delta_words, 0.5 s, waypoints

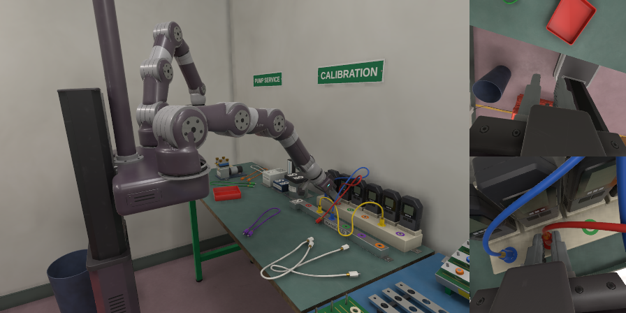R 394 465 1035, 63 76 15, 25 -2 -97, 14. L -170 229 1276, 1 100 0, 51 0 -86, 23. Base. Camera 533, -1 25 97, 100 5 0

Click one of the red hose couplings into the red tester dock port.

R left 3 down 5 near 2 tipleft 1 close 14 L right 4 down 1 away 2 tipaway 0 B500500500
